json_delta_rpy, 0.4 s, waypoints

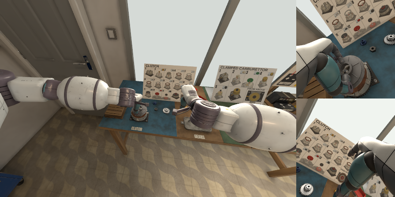R 627 -150 218, 50 0 -87, 87 0 50, 83, tips 21 -12 152, 22 128 153, 9 54 93. L 612 124 93, -1 0 -100, -100 1 1, 21, tips 24 -30 133, 25 -86 135, 9 -56 78. Base. Head 6 46. Camera 184 9 648, 69 8 -72, 11 -99 0

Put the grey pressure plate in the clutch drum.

{"right": {"position": {"x": -0.1, "y": 0.0, "z": 0.0}, "thumb": {"thumb_x": 0.0, "thumb_y": -0.1, "thumb_z": 0.3}, "index": {"index_x": 0.0, "index_y": 0.1, "index_z": -0.2}, "middle": {"middle_x": 0.0, "middle_y": -0.4, "middle_z": 0.0}}, "left": {"position": {"x": -1.9, "y": 6.3, "z": -4.4}, "rotation": {"roll": -2.3, "pitch": 3.8, "yaw": 0.4}, "grip": 0.05, "thumb": {"thumb_x": 1.8, "thumb_y": -18.0, "thumb_z": -6.7}, "index": {"index_x": 3.3, "index_y": 18.4, "index_z": -7.4}, "middle": {"middle_x": 0.0, "middle_y": 0.0, "middle_z": -0.1}}, "base": {"forward": 0.0, "left": -0.2, "turn_left": 0.0}, "head": {"pan": -0.1, "tilt": 0.0}}
